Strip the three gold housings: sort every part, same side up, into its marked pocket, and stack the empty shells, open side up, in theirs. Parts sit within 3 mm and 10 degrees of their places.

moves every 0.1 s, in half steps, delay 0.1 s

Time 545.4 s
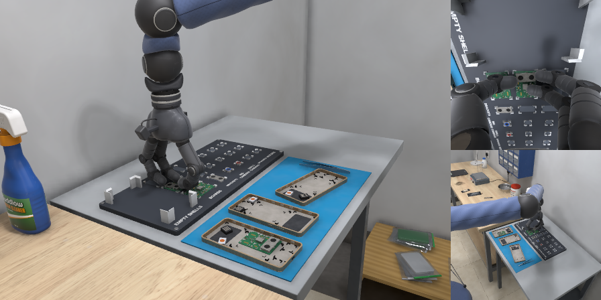C522 R468597450500600500422500563023t500474659i515525660m485513661e571478466

R503470501
R507456510
R525460537
R541474562
R549498574e544500532
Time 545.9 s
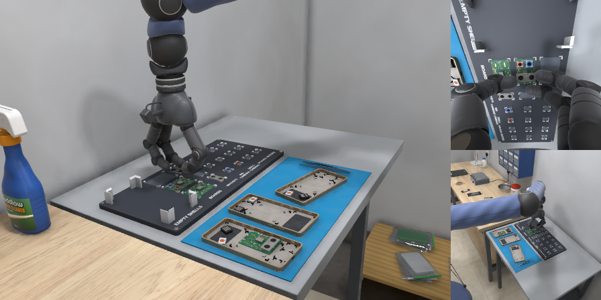C522 R472589456500600500422500563022t500474658i515525660m485511660e574473468

R544518563500502500500e535508525
R528528540
R512526516
R504514503
hold
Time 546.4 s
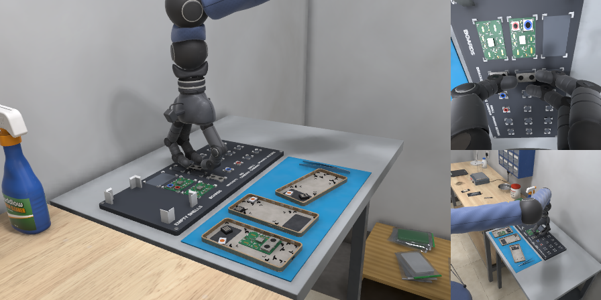C522 R479594468500600500423500564022t500474658i515525660m485511660e583475474

hold
hold
hold
hold
R500504496
R499508494
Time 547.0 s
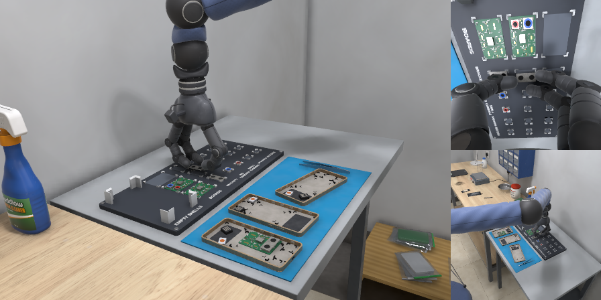C522 R480595468500600500423500564022t500474658i515525660m485511660e584475474

R500510496
R501508497t500501500
Ri500499500
Rt500499500i500501500m500501500
Rt500498500i500503500m500503500
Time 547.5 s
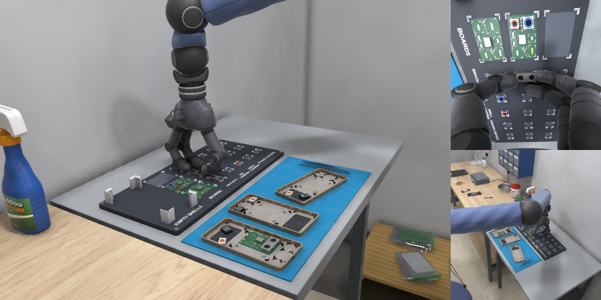C522 R480597468500600500423500564022t500474659i515525660m485511660e583477474

Rt500496500i500504500m500504500
Rt500495500i500505500m500505500
Rt500497500i500506500m500513500
Rt500500499i500502500m500513500
Rt500502500i500498500
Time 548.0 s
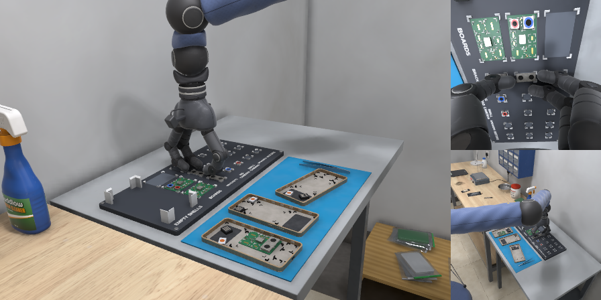C522 R480597468500600500423500564032t500469659i515530660m485517660e583477474

hold
Ri500497500
hold
hold
R500486496500498500500t500509500i500492500m500492500
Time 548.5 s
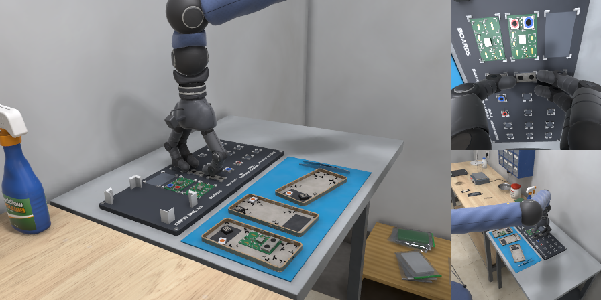C522 R480597468500600500423500564034t500471659i515528660m485527660e583477474

R497472495500490500500t500501500i500499500m500499500
R491458491500468500500t500502499i500499499m500498499
R484454485500446500500t500502500i500495500m500495500e479462479
R473462480500434500500t500503500i500495500m500495500e467460469
R466478476500432500500t500503500e458472465
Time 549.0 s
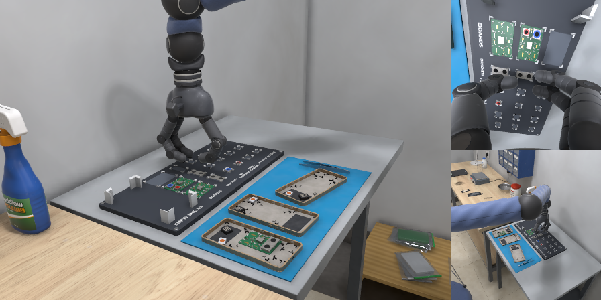C522 R477589466500600500408500538024t500476658i515522660m485522660e582470472

R465492473500430500500t500504500i500495500m500495500
R465496475500428500500
R465496475500430500500t500503500m500497500
R465498473500430500500t500500499i500499500m500499500e456486459
R464504471501430502500t500501499i500498499m500498499e455486457
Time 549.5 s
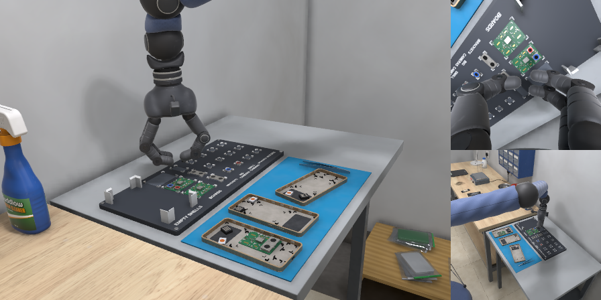C522 R467587459500600500404500473014t500480659i515517660m485516660e572464463

R464508471501434502500t500499500i500499500m500499500
R474514479500450500500t500502499i500498499m500498499
R486516489500470500500t500501500i500500501m500500501
R495512494498486501500t500502501m500501501
Rt500501501i500501501
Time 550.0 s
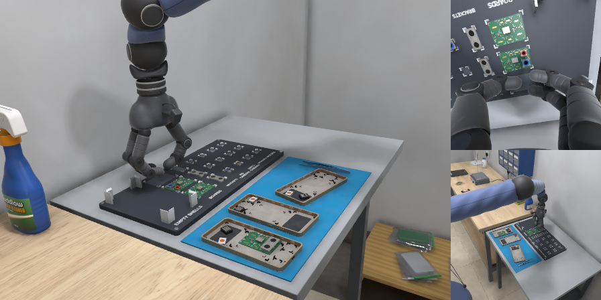C522 R460591454501600500425501433011t500481658i515515660m485515660e563462455

Rm500501500
R501496497
R503498496
R508504489
R514510482
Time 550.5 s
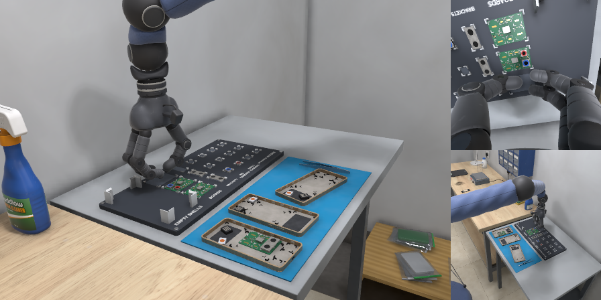C522 R461592454500600500426500433011t500482659i515516660m485516660e563462455

R517514481500498500500
R515516481
R511516486
R505512491
R502506495
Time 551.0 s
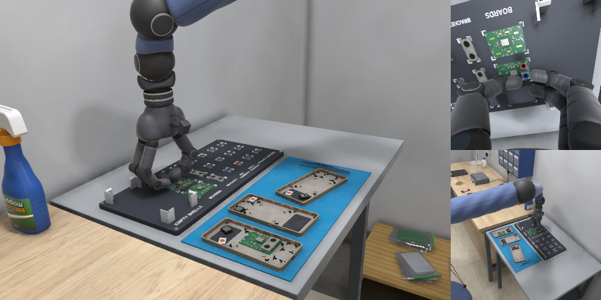C522 R464596451500600500426500432011t500482659i515516660m485516660e565464457

hold
R501500497t500504501i500495500m500496500
Rm500495500
Rt500504501i500495500m500495500
Rt500499500i500499499m500495500
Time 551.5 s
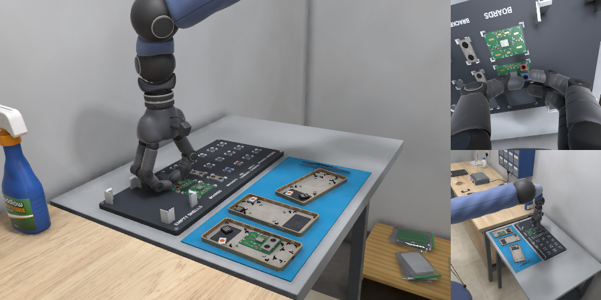C522 R464597451500600500426500432005t500486658i515514661m485513660e564464457

Rm500495500
Rt500501499i500497498m500500499
Rm500500499
hold
Rt500502500i500496499
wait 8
R501496497
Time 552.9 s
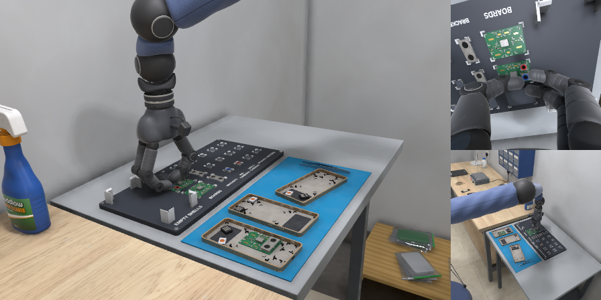C522 R464597451500600500426500432003t500485658i515513661m485509659e564464457

R501490497
R500480500e497488493
R504468503e503480496
R517456516
R528454535
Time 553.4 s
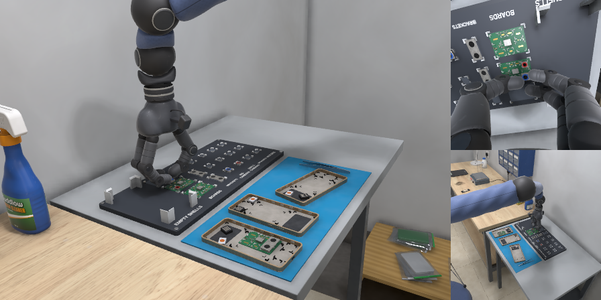C522 R465592451500600500426500432003t500485659i515513661m485509659e565461457

R542470555
R553488568
R555498573
R555502571e550526544
R546514558502502499500
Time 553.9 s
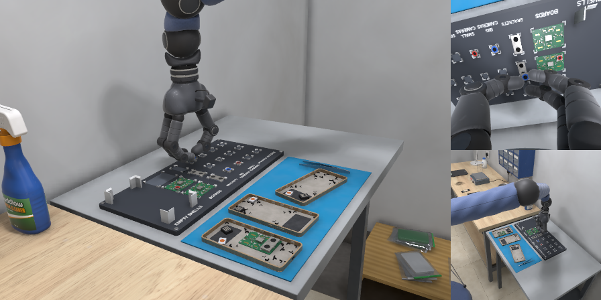C522 R477588468500600500426500432003t500485659i515513661m485509659e578457466

R537530544
R520528524
R509522509
R503510501
Rt500503498m500499500
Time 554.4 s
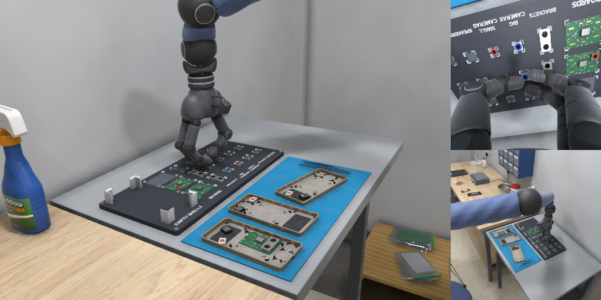C522 R484594477500600500426500433003t500485659i515513661m485509659e585463472

hold
hold
R500502500500496500500
R498508501500494500500
R500510500
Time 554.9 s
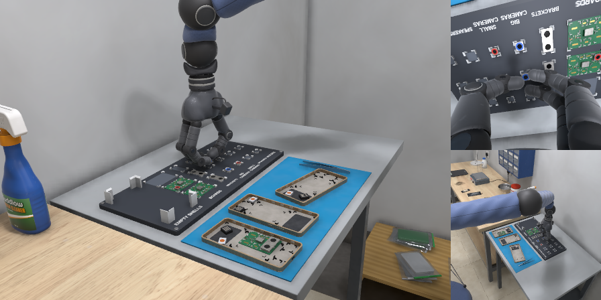C522 R484595478500600500427500432003t500486658i515513661m485509659e585463473

R501508497t500502499i500497498
Rt500501500i500499500
Rt500499500i500501500m500501500
Rt500498500i500502500m500503500
Rt500496500i500504500m500504500
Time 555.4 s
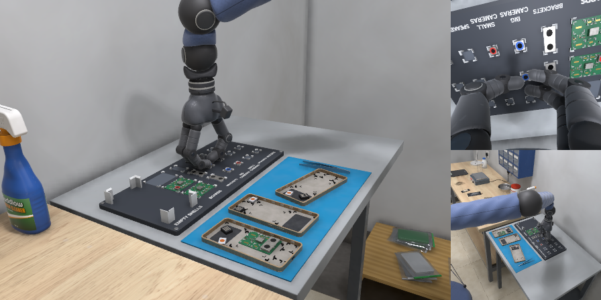C522 R484597478500600500428500431003t500485659i515513662m485509659e584464473

Rt500497500i500504499m500507500
hold
Ri500501499
Rm500502501
hold
Ri500499500
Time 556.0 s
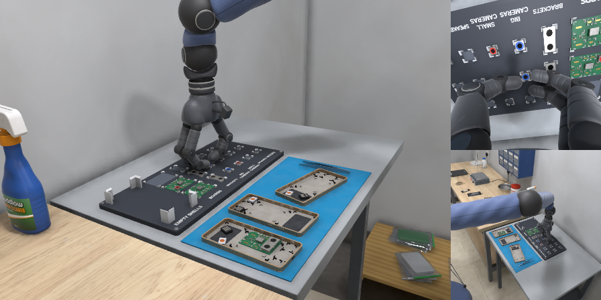C522 R484597478500600500428500431012t500482659i515517660m485517660e584464473

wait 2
R498486496500498500500t500501499i500499499m500499499
R497472495500494500500t500503499i500498499m500498499
R492456484500478500500t500501500i500499500m500499500
R486446471500458500500t500502500i500498500m500499500e490482489
R476460454500444500500m500499500e478488482
R470484443500436500500t500499500i500500501m500500501
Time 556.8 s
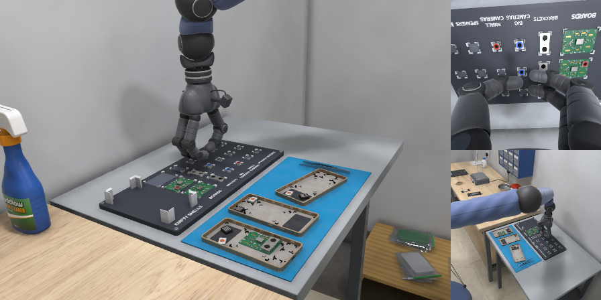C522 R482589475500600500440500420009t500483658i515515660m485515660e584460471

R469496440500432500500t500500501i500500501m500499500
R469496441498432501500
R470498443498430501500e464506475
R471498445500432500500i500500499e465506475
R469498441500432500500
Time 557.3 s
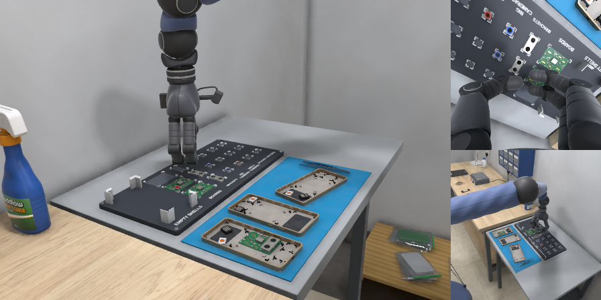C522 R474587460500600500500500400008t500484659i515515661m485515660e575456464

R469496440500434500500
R470502439500440500500
R470510443498446501500e467522478
R481516460498462501500e479534493
R491518482501480502500
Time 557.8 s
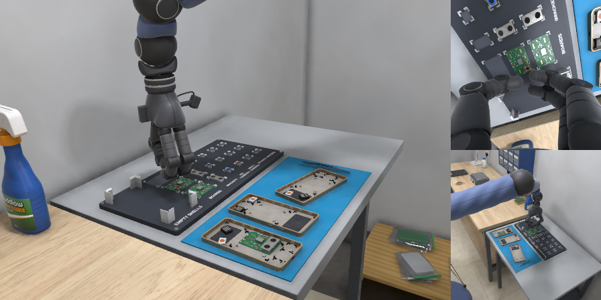C522 R466588445500600500556500417008t500484659i515515660m485514660e565455455

R499510494501492502500
R500502496
hold
hold
R508504503500498500500
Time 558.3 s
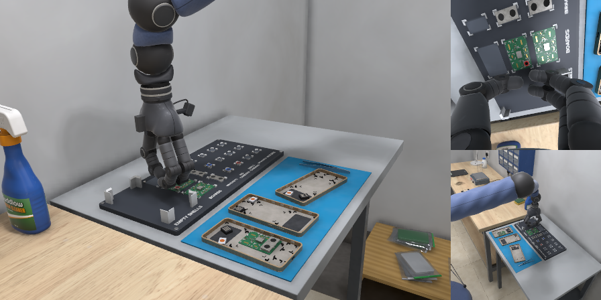C522 R464591443500600500563500423008t500484659i515515660m485514660e564457455

R516510510
R520516513500496500500
R516518510
R509516505
R504512500
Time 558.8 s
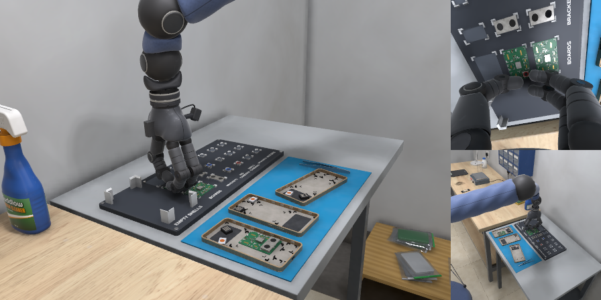C522 R468595445500600500565500424008t500484659i515515660m485514660e566459457

R501506497
hold
hold
Rt500505499i500495500m500495500
R501498497
Rt500505500m500495500
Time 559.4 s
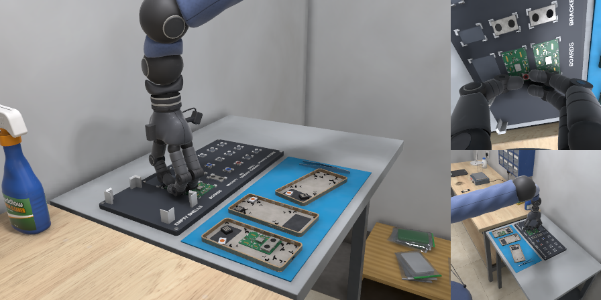C522 R468597446500600500565500424006t500485659i515514660m485514660e566460458

Rt500499499i500500499m500495500
Rt500501498i500497498m500500499
Rt500502498
Rt500503499m500501500
hold
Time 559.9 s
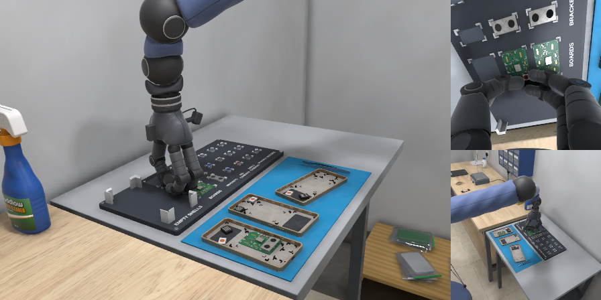C522 R468597446500600500565500424003t500486659i515513660m485509659e566460458

hold
R501492497
R501486497
R503470501
R507458510
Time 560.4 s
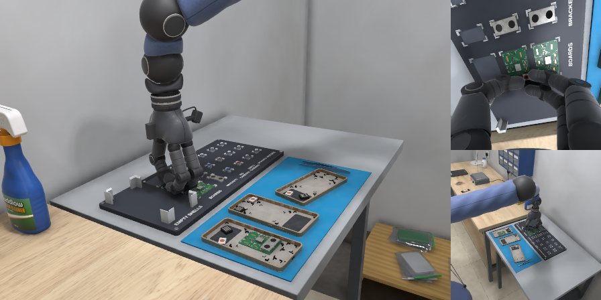C522 R468596446500600500565500424002t500486659i515513661m485509660e567459458

R522456536
R539466566
R547482584e550512544
R551492591500502500500e552522548
R554498594
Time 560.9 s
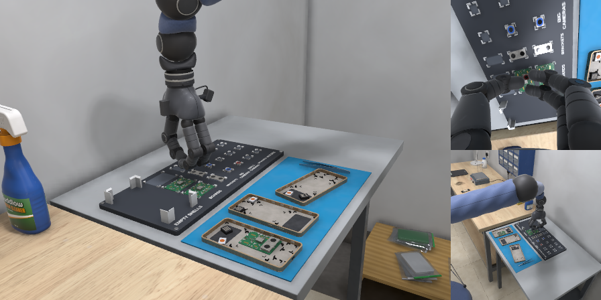C522 R476587459499600500565500424002t500486659i515513661m485509660e577455465

R551500591e549524541
R547512579e542544540
R541524567501502497500e532538529
R525528543
R511526519
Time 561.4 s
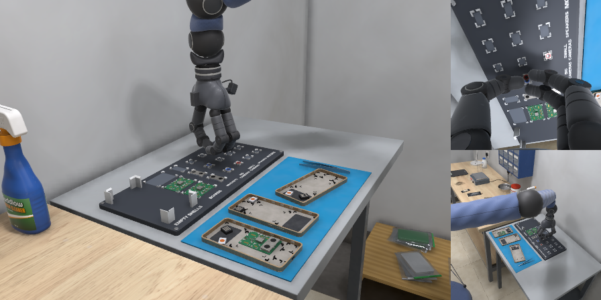C522 R489591482500600499564500423002t500486659i515513661m485509660e590461475

R504514503
hold
R501496497501500502500
hold
R499498498
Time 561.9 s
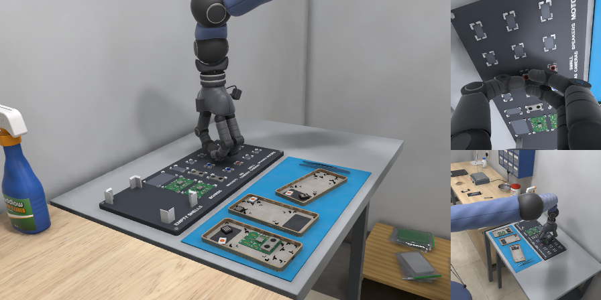C522 R490595485500600500564500423002t500486659i515513661m485509660e591464477

R497502499500496500500
R497506499500494500500
R499508498
R501506497t500502499i500497499
R501502497t500501500i500499500
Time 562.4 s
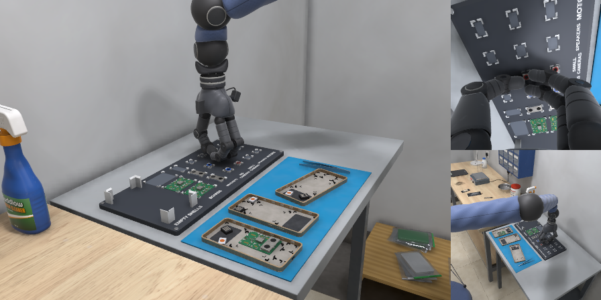C522 R490596485500600500566500425002t500486659i515513661m485509660e591465476

R501500497t500499500i500501500m500501500
R501498497t500497500i500502500m500503500
Rt500496500i500503500
Rt500498500i500501500m500505500
Ri500500499
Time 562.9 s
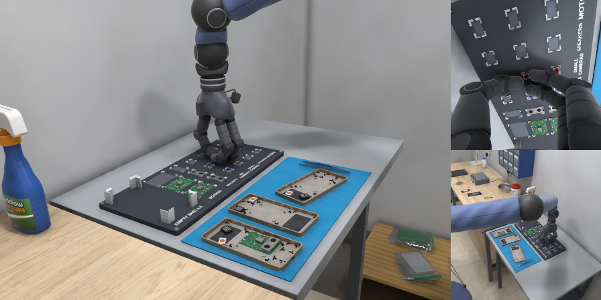C522 R490597485500600500566500425007t500484659i515515661m485511660e591465477

hold
hold
hold
R502486495
R503476488500502500500
R507472463502514499500
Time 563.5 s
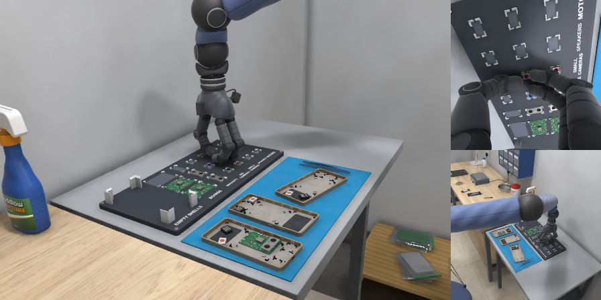C522 R490596485500600500566500425009t500483659i515515660m485515660e591465477

R512476437502526499500
R516484414503538501500
R520492404503548501500e508512507
R520498399503558501500e499514503
R521498401503564501500e494518501
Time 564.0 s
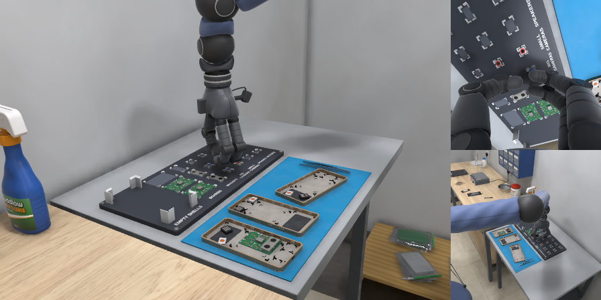C522 R494592468499600502542502409009t500483659i515515660m485515660e595463478

R519498402502566499500e488522499
R520498399502568499500e479522494
R519498402504568498500
R519496402504570498500e469516486
R518498400503568496500e458490474
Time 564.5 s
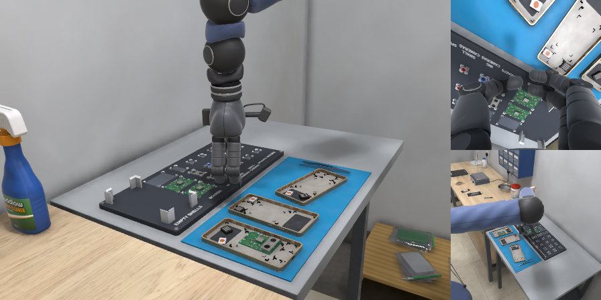C522 R499592442500600505482505402009t500483659i515515660m485515660e591467477

R519498402503566496500e449464460
R520496399503562496500e452466461
R520496399501558497500e457486467
R517498412501546497500e462480467
R514498424501536497500e464480466
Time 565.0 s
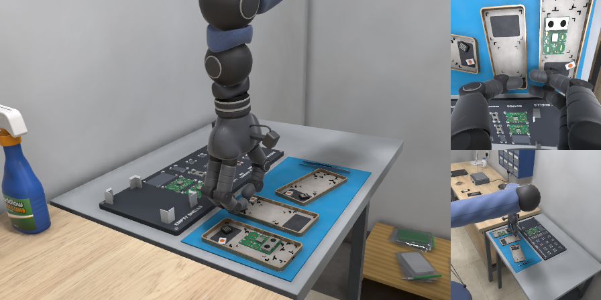C522 R504592415505600506430508429009t500483659i515515660m485515660e579461468

R511498446499522498500e477494480
R508502465500512500500
R503500483500506500500
R501500493
hold
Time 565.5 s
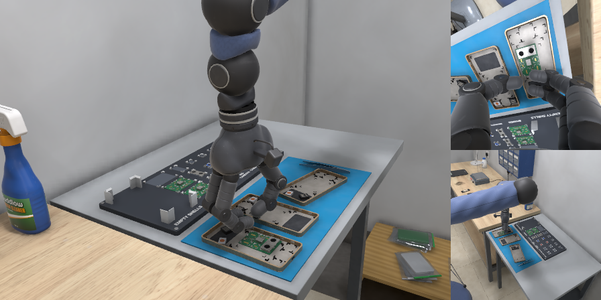C522 R507592402507600506417509445009t500483659i515515660m485515660e572458462

hold
R506504488
R510514480
R513520476
R511520477
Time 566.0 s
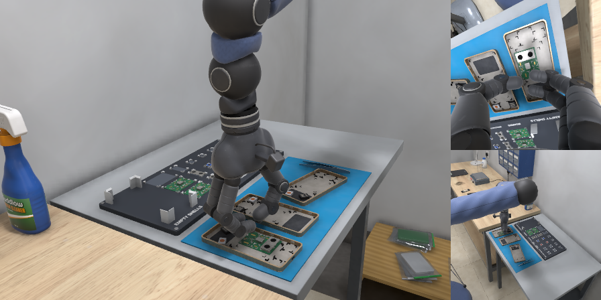C522 R508594401507600505417509445009t500483659i515515660m485515660e572460462

R508516485
R505514491
R502508495
hold
R499498498
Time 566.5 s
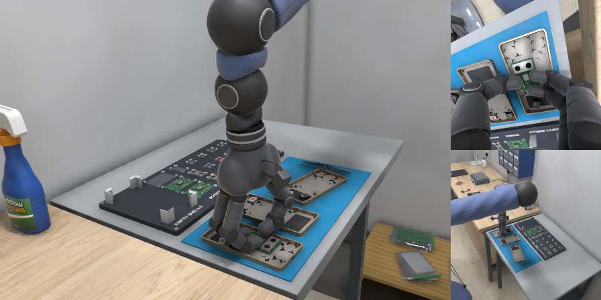C522 R509599398507600505417509445009t500483659i515515660m485515660e570464462

Rt500506499i500495500m500496500
hold
Rt500505500m500496500
Rt500499500i500499500m500495500
Ri500500499
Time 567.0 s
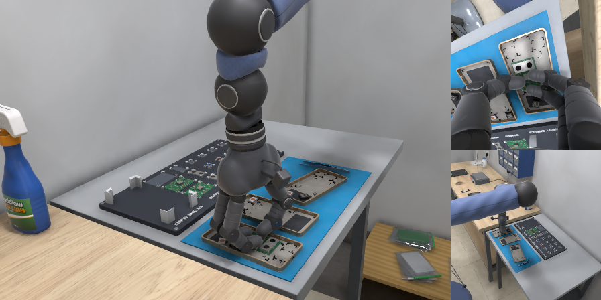C522 R509599398507600505417509445002t500487659i515512661m485511660e570464462

Rt500501499i500498499m500501500
Rt500503498i500497498m500501499
Ri500497499
hold
hold
R501494497
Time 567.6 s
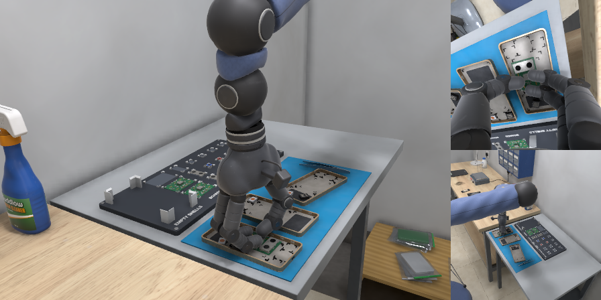C522 R509599398507600505417509445002t500487659i515512660m485509659e570464462

R501488497
R499476498
R495464503500504500500e510478502
R485448516500516500500e518470505
R473440531500528500500e521472507
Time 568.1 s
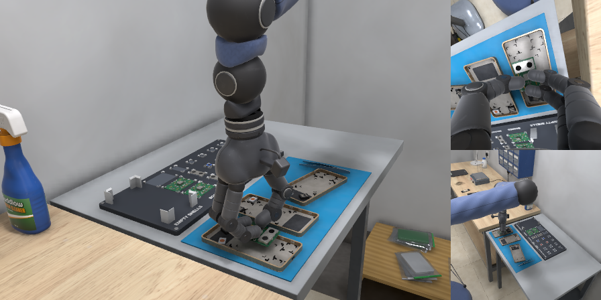C522 R509593399507600505416509447001t500487658i515512661m485509659e571460462

R456456552500536500500e519490511
R444482572500544500500e510510511
R436498580502552499500e503522510
R436500580502556499500e495506498
R437500577502558499500e492496493
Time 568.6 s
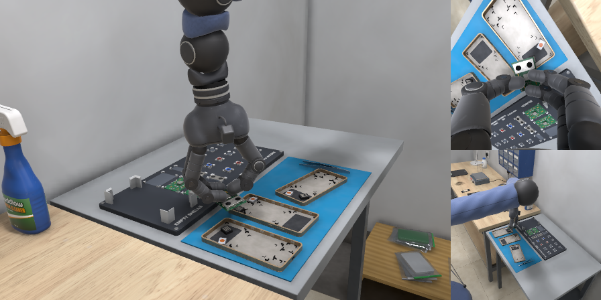C522 R495586416509600501402509484001t500487658i515512661m485509659e575458464

R438496574503558501500e488508493
R437496577503560501500e488526499
R438498579501560502500e487534500
R436500580503560501500e482536495
R438500579503556501500e475538490
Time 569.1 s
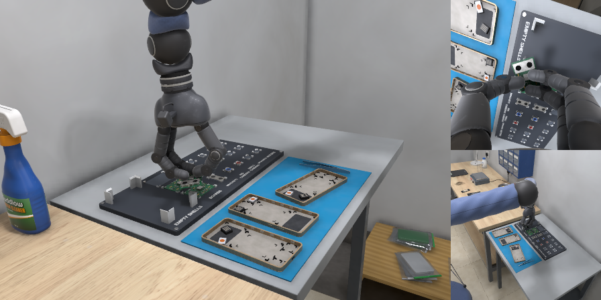C522 R478586438509600496408510539001t500487658i515512661m485509659e572461463

R437498577503552501500e470538484
R440500574503548501500e464536477
R448516563503540501500
R459532549504530503500
R476534529504518503500t500502499i500496497
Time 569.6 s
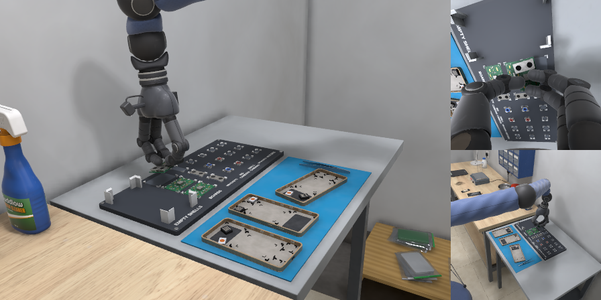C522 R463588458507599492434510575001t500487658i515512661m485509659e564471458

R490526512503510501500
R496512502
hold
hold
hold
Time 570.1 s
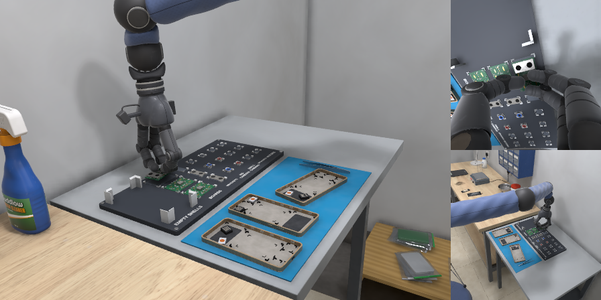C522 R460593461506600493440509579001t500487659i515512660m485509659e561477457

R500506496
R499514494501498502500
R500516496
R501510497t500502499i500497498
R501504497t500501500i500499500
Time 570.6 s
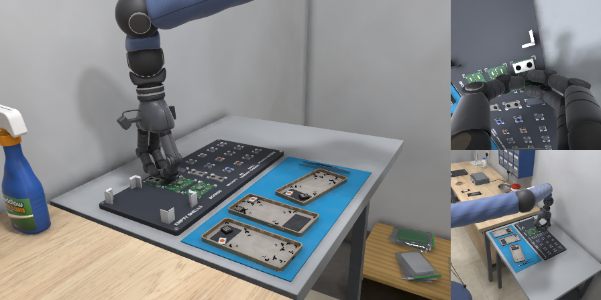C522 R460597461505600493439509579001t500487659i515512660m485509659e561478457

Rt500499500i500501500m500501500
Rt500498500i500502500m500502500
hold
R501498497i500501500m500503501
hold
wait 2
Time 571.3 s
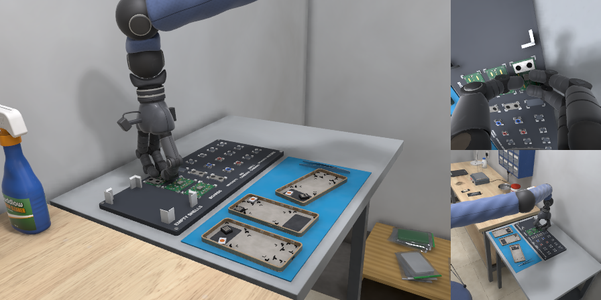C522 R460597461505600493439509579006t500485659i515514660m485513660e561479457

hold
R503498496
hold
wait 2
R501486497502498499500t500492500i500509500m500509500
R501472497502494499500t500486500i500516500m500515500
